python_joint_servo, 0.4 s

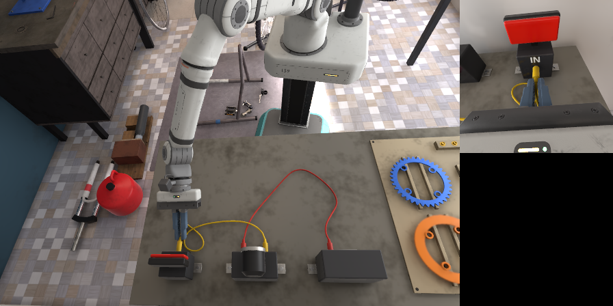R joints 26 61 83 -65 -38 -143, 811 -211 924, 84 21 -49, 25 -97 0, 6. Torso joints 585. Camera 924 51 1635, -47 -24 -85, -27 96 -12
arm.servo_j([0.448, 1.073, 1.447, -1.133, -0.671, -2.494])
arm.gripper.move(0.006)
torso.move(0.585)

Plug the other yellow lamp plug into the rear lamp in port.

arm.servo_j([0.444, 1.078, 1.433, -1.140, -0.666, -2.482])
arm.gripper.move(0.000)
